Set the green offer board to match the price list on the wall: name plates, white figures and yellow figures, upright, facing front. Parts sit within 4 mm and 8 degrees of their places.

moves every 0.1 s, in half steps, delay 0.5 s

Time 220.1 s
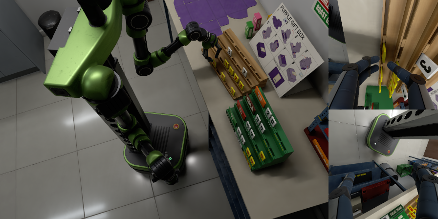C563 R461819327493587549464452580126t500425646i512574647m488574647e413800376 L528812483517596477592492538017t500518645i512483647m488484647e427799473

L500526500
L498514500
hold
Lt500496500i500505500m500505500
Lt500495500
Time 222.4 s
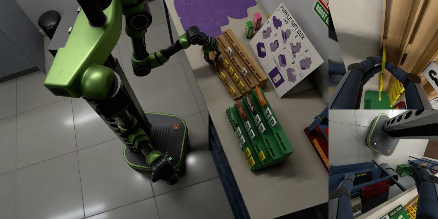C563 R461819327493587549464452580126t500425646i512574647m488574647e413800376 L529820483517596477592492538001t500510645i512492647m488492647e424799472

L509454403498502500500
L513462377496504501500
L514468367
L513470361496504501500
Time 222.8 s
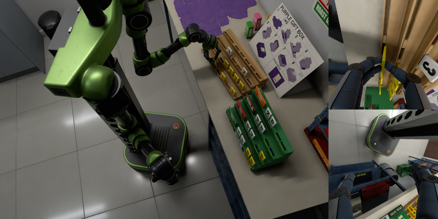C563 R461819327493587549464452580126t500425646i512574647m488574647e413800376 L529813482517596477592492538001t500509645i512492647m488492647e426799473

L513472361496504501500
L515474360494504501500
L515474360495506503500
L515474360495506503500
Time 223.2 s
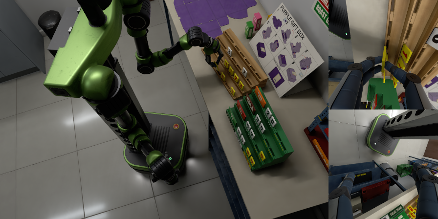C563 R461819327493587549464452580126t500425646i512574647m488574647e413800376 L530806466517596477593493537001t500509645i512492647m488492647e431800476

L515474360494506501500
L515476360494504501500
L517476362494504501500
L521476361494506501500
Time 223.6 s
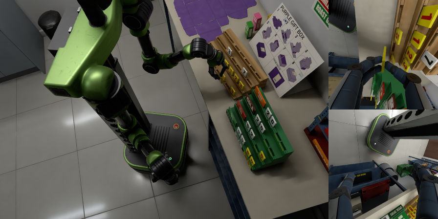C563 R461819327493587549464452580126t500425646i512574647m488574647e413800376 L532801442516595475593494535001t500509645i512492647m488492647e441800476

L524476362494506501500
L528478363495506503500
L530478365
L537480365496504501500
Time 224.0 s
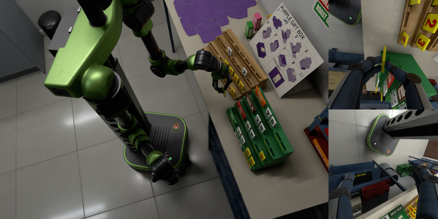C563 R461819327493587549464452580126t500425646i512574647m488574647e413800376 L535797419514595472594496533001t500509645i512492647m488492647e453799468

L541482366496504501500
L550486370494506501500
L562490376
L575496385494504501500
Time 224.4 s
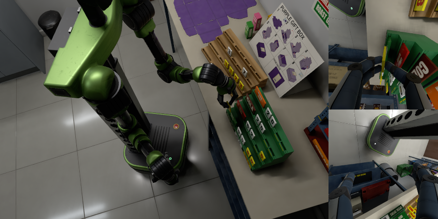C563 R461819327493587549464452580126t500425646i512574647m488574647e413800376 L539794395511594469596499530001t500509645i512492647m488492647e464795455

L585502393
L588510404
L583516418498502499500
L563524439
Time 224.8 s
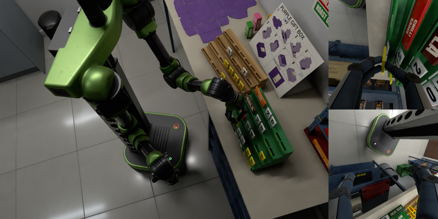C563 R461819327493587549464452580126t500425646i512574647m488574647e412800376 L546791372509594467596500527001t500509645i512492647m488492647e474787441

L544526462
L524522482498500499500
Lt500488495i500512495m500512495
hold
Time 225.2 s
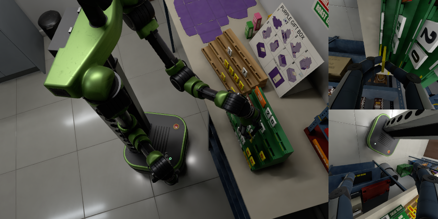C563 R461819327493587549464452580126t500425646i512574647m488574647e412800376 L560792353507594466597502526001t500509645i512492647m488492647e484775428

hold
hold
hold
hold
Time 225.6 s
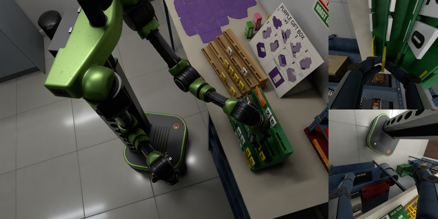C563 R461819327493587549464452580126t500425646i512574647m488574647e412800377 L567796346507594465597502525001t500509645i512492647m488492647e489767423

L499496504
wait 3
L497510505498502500500
L497520505498504500500
L496524509
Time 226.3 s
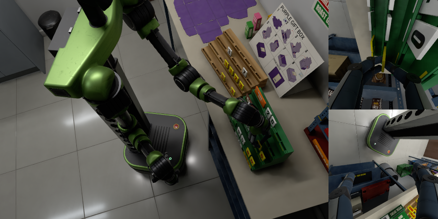C563 R461819327493587549464452580126t500425646i512574647m488574647e412800377 L567797346508593465597501525001t500510645i512492647m488492647e489767423

L496518509
L496514507502500500500
L497510503504500501500
L499514494511500501500
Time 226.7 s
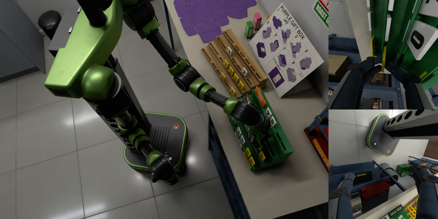C563 R461819327493587549464452580126t500425646i512574647m488574647e412800377 L567797346507593465597502524001t500510645i512492647m488492647e490767423

L500516492515500502500
L501514494515500501500
L500506498
hold
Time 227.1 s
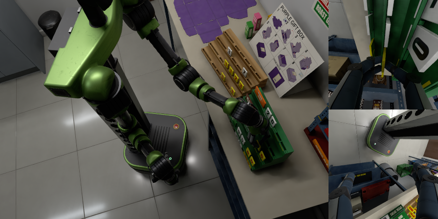C563 R461819327493587549464452580126t500425646i512574647m488574647e412800377 L567801347507593464597502523001t500510645i512492647m488492647e489769424

hold
hold
Lt500494498i500506498m500506498
L496498501t500499500i500501500m500501500
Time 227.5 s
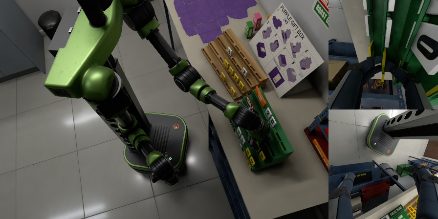C563 R461819327493587549464452580126t500425646i512574647m488574647e412800377 L567804345506596472597501523001t500510645i512492647m488492647e490765421

L496496501t500501500i500499500m500499500
L496490501t500503500i500497500m500497500
L497472503t500504499i500496499m500496499
L497452505t500499499i500501499m500501499
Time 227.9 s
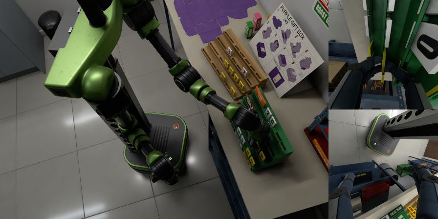C563 R461819327493587549464452580126t500425646i512574647m488574647e412800377 L567804346506596472597500523001t500510645i512492647m488492647e490764421

L491444523t500505500i500494500m500494500
L482448546
L468462578498498499500
L458474605497496497500
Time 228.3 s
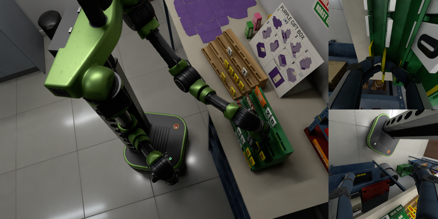C563 R461819327493587549464452580126t500425646i512574647m488574647e412800377 L567803345506596473597500523006t500512645i512489647m488489647e490764421

L452486623497494497500
L450492630497494497500
L448498632497492497500
L448500632499492496500
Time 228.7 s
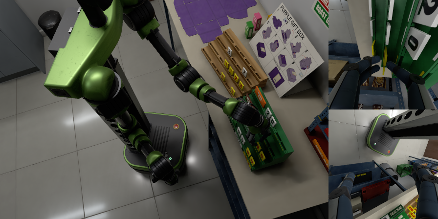C563 R461819327493587549464452580126t500425646i512574647m488574647e412800377 L565795349506596472597500523015t500517645i512485647m488485647e490766422

L451504634499492494500
L453506633499492494500
L457508636497492495500
L461510635497492495500
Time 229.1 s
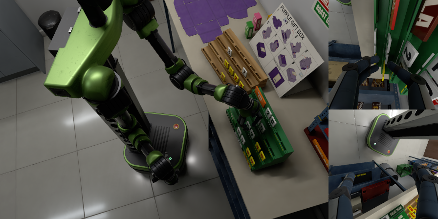C563 R461819327493587549464452580126t500425646i512574647m488574647e412800377 L558792369510595470596499527018t500518645i512483647m488483647e483779433

L470516637497492497500
L480522637499494496500
L494532633499494496500
L504544627499494496500
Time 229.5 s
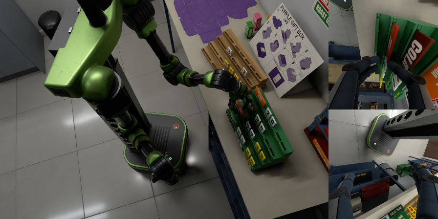C563 R461819327493587549464452580126t500425646i512574647m488574647e413800376 L551793391514594469595496531018t500518645i512483647m488483647e474790447

L509560605499496496500
L509572580
L506572550500498498500
L502560526
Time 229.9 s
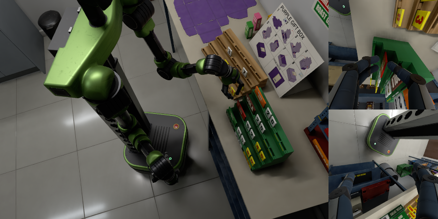C563 R461819327493587549464452580126t500425646i512574647m488574647e413800376 L547795414518593468593494535018t500518645i512483647m488483647e463796461

L499538511
hold
hold
hold
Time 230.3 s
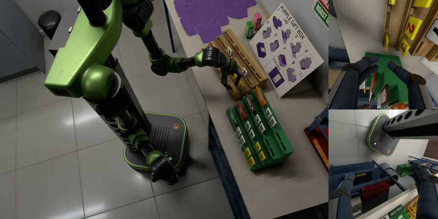C563 R461819327493587549464452580126t500425646i512574647m488574647e413800376 L549806431520592468593493537018t500518645i512483647m488483647e454799471

hold
hold
hold
L500498498
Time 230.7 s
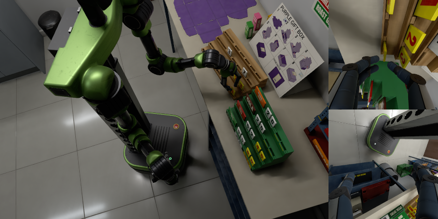C563 R461819327493587549464452580126t500425646i512574647m488574647e413800376 L549812433521592468592493538018t500518645i512483647m488483647e449800473

hold
hold
L498500500
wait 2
L500516502
L503534503
L503544503
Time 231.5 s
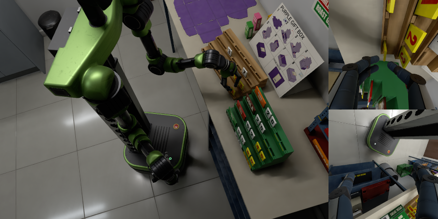C563 R461819327493587549464452580126t500425646i512574647m488574647e413800376 L549812433521592468592492538018t500518645i512483647m488483647e449800473

L500542502
L500526502
L498514500
hold
Lt500497501i500505500m500505500
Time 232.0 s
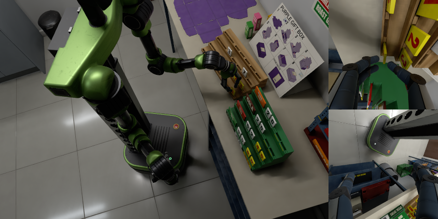C563 R461819327493587549464452580126t500425646i512574647m488574647e413800376 L549815433521592468592493538018t500518645i512483647m488483647e448800473

L498500500t500496501i500506500m500506500
Lt500495500i500506500m500506500
Lt500494500i500506500m500506500
Lt500494500i500506500m500506500
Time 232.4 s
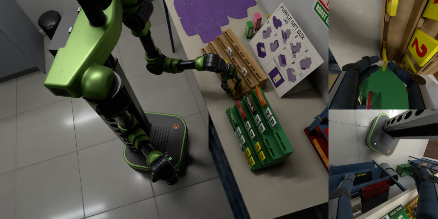C563 R461819327493587549464452580126t500425646i512574647m488574647e413800376 L550820433521592468592492538018t500518645i512483647m488483647e447800474

Lt500494500i500506500m500506500
Lt500497498i500503498m500503498
Lt500492495i500506496m500506496
Lt500487493i500510495m500510495
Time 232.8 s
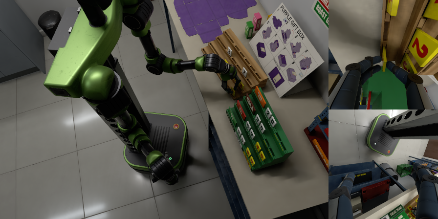C563 R461819327493587549464452580126t500425646i512574647m488574647e413800376 L550820433521592468592492538008t500514646i512489647m488489647e447800474

Lt500486493i500511495m500511495
hold
hold
hold
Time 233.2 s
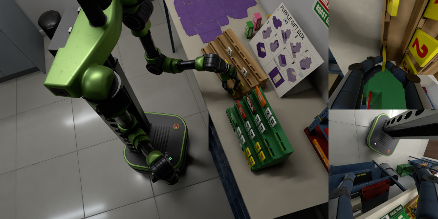C563 R461819327493587549464452580126t500425646i512574647m488574647e413800376 L550820433521592468592492538003t500511646i512491647m488491647e447800474

hold
L499496502
L499476502
L498448500
L497412495
L497388488
L501374471498502500500
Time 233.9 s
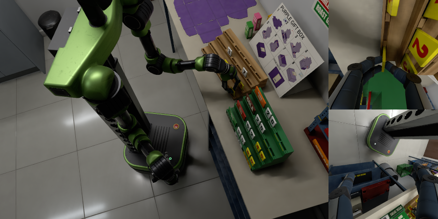C563 R461819327493587549464452580126t500425646i512574647m488574647e413800376 L550820433521592468592492538001t500510645i512492646m488492646e447800474

L505374452496504501500
L510388425497506503500
L516404405497506503500
L521430386497506503500
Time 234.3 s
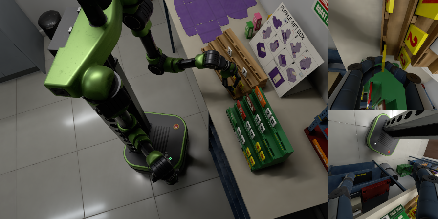C563 R461819327493587549464452580126t500425646i512574647m488574647e413800376 L549811432521592468592492538001t500509645i512492646m488492646e449800473

L523450375495506503500
L525470368494506501500
L527484366492508502500
L530492363492508502500
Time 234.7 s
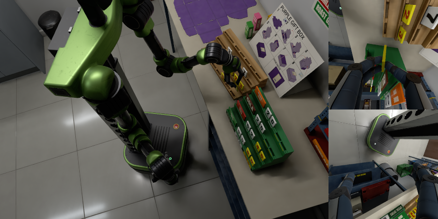C563 R461819327493587549464452580126t500425646i512574647m488574647e413800376 L551791424520592466593493536001t500509645i512492646m488492646e462797466

L532496364493508504500
L534498364494506501500
L537500367494506501500
L544500368494506501500
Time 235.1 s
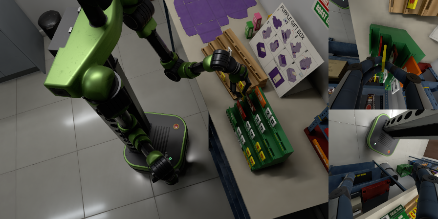C563 R461819327493587549464452580126t500425646i512574647m488574647e413800376 L554783402517591463594496533001t500509645i512492646m488492646e474791454

L548498371494506501500t500488495
L558498375494506501500
L565498381494504501500
L568500391
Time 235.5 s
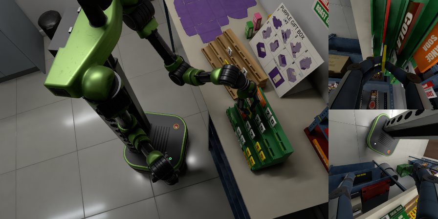C563 R461819327493587549464452580126t500425646i512574647m488574647e412800376 L560783379513591460596499529001t500509645i512492646m488492646e481784443

L565504404496502499500
L552510425
L537514450
L520510474
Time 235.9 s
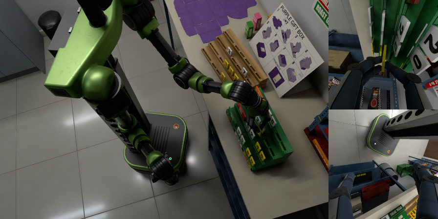C563 R461819327493587549464452580126t500425646i512574647m488574647e412800376 L568783356510590457597501525001t500510645i512492646m488492646e489774431

L510506491
L502500500
hold
hold
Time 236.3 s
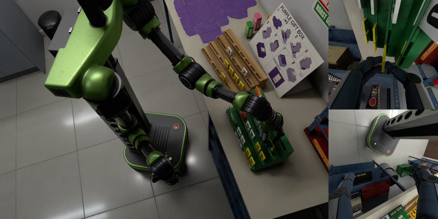C563 R461819327493587549464452580126t500425646i512574647m488574647e412800377 L578784340509589456597502524001t500510645i512492646m488492646e496758421

hold
hold
L499498504
hold
hold
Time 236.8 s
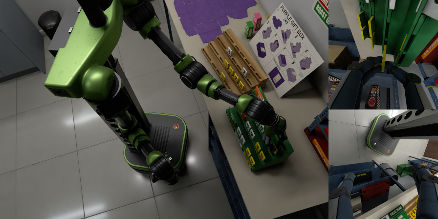C563 R461819327493587549464452580126t500425646i512574647m488574647e412800377 L580785337510589455597502524001t500510645i512492646m488492646e498754418

L499510502500502502500
L499522502500504502500
L498524507
L496518509500504500500
L496512509502502500500
L497510503506500499500
L499514496510500500500
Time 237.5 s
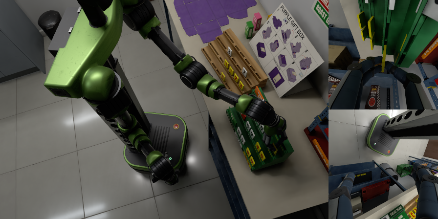C563 R461819327493587549464452580126t500425646i512574647m488574647e412800377 L580786337509589455597502524001t500510645i512492646m488492646e498754418

L500516492515500501500
L501512494513500501500
hold
hold
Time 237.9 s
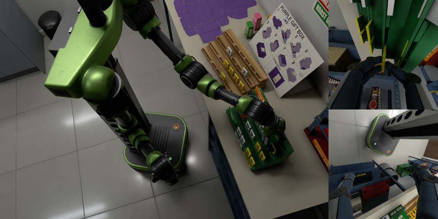C563 R461819327493587549464452580126t500425646i512574647m488574647e412800377 L580790338508589456598502522001t500510645i512492646m488492646e498755419

hold
L497500503
hold
Lt500494498i500506498m500506498
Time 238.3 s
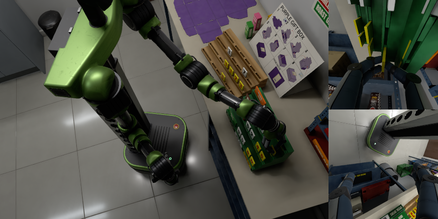C563 R461819327493587549464452580126t500425646i512574647m488574647e412800377 L580792337508592462598501522001t500510645i512492646m488492646e499751416

Lt500501500i500501500m500501500
L497496503t500501500i500498500m500498500
L497494503t500502500i500497500m500497500
L497482503t500503500i500496500m500496500
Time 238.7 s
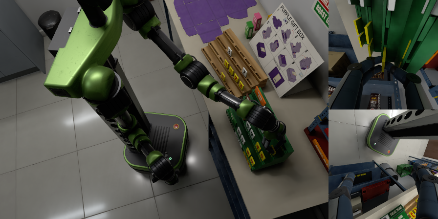C563 R461819327493587549464452580126t500425646i512574647m488574647e412800377 L580792337508592463597501522001t500510645i512492646m488492646e499750416

L497462503
L493452512500500500500t500505500i500495500m500495500
L483452531m500495500
L467466560
L452480588502498500500i500498500m500498500
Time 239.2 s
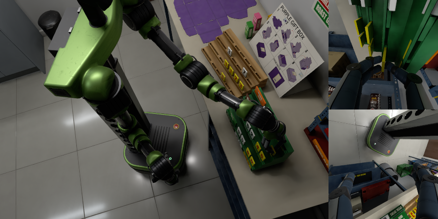C563 R461819327493587549464452580126t500425646i512574647m488574647e412800377 L580792337508593463597501522006t500512645i512489647m488489647e499750416

L440490609502496500500
L433496622504496499500
L430500626504496499500
L430502626504496499500
